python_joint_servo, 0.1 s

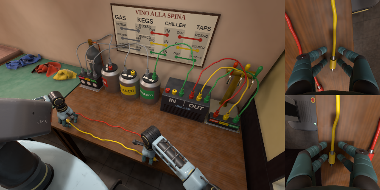R joints 39 49 -62 122 56 -94 60, 365 -165 15, 0 0 -100, 100 6 0, 25, tips 18 -20 131, 19 21 131, -19 21 131, -19 -21 131. L joints 6 74 -23 111 70 -81 13, 385 391 15, -1 0 -100, -97 23 1, 25, tips 19 20 131, 19 -21 131, -19 -21 131, -19 21 131. Torso joints 687. Base. Camera 48 -255 806, 66 27 -70, 37 -93 -1
right.servo_j([0.680, 0.859, -1.089, 2.128, 0.981, -1.640, 1.050])
right.gripper.move(0.025)
right.move_thumb(0.018, -0.020, 0.131)
right.move_index(0.019, 0.021, 0.131)
right.move_middle(-0.019, 0.021, 0.131)
right.move_ring(-0.019, -0.021, 0.131)
left.servo_j([0.106, 1.299, -0.394, 1.929, 1.214, -1.416, 0.228])
left.gripper.move(0.025)
left.move_thumb(0.019, 0.020, 0.131)
left.move_index(0.019, -0.021, 0.131)
left.move_middle(-0.019, -0.021, 0.131)
left.move_ring(-0.019, 0.021, 0.131)
torso.move(0.687)
base.move(0.000, 0.000, 0.000)

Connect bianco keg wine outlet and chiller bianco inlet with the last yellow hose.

right.servo_j([0.678, 0.857, -1.086, 2.126, 0.980, -1.642, 1.067])
right.gripper.move(0.017)
right.move_thumb(0.018, -0.015, 0.131)
right.move_index(0.019, 0.011, 0.131)
right.move_middle(-0.019, 0.011, 0.131)
right.move_ring(-0.019, -0.011, 0.131)
left.servo_j([0.106, 1.301, -0.397, 1.930, 1.207, -1.409, 0.205])
left.gripper.move(0.016)
left.move_thumb(0.019, 0.014, 0.131)
left.move_index(0.019, -0.011, 0.131)
left.move_middle(-0.019, -0.011, 0.131)
left.move_ring(-0.019, 0.015, 0.131)
